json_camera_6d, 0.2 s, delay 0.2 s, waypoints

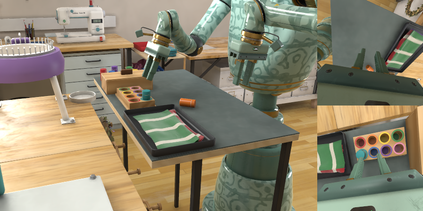R -40 -111 1189, -36 92 17, -40 -32 86, 37. L 255 -76 993, -15 92 37, -89 4 -45, 27. Base. Camera 427, 1 -94 -35
{"right": {"position": [-0.040, -0.111, 1.189], "rotation": [-0.843, -0.238, -0.482, -0.401, -0.319, 0.859], "gripper": 0.037}, "left": {"position": [0.255, -0.076, 0.993], "rotation": [0.432, 0.395, -0.811, -0.890, 0.039, -0.455], "gripper": 0.027}, "base": [0.000, 0.000, 0.000]}

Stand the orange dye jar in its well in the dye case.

{"right": {"position": [-0.041, -0.115, 1.194], "rotation": [-0.842, -0.234, -0.486, -0.405, -0.321, 0.856], "gripper": 0.037}, "left": {"position": [0.254, -0.076, 0.993], "rotation": [0.434, 0.398, -0.808, -0.889, 0.041, -0.457], "gripper": 0.027}, "base": [0.000, 0.000, 0.000]}
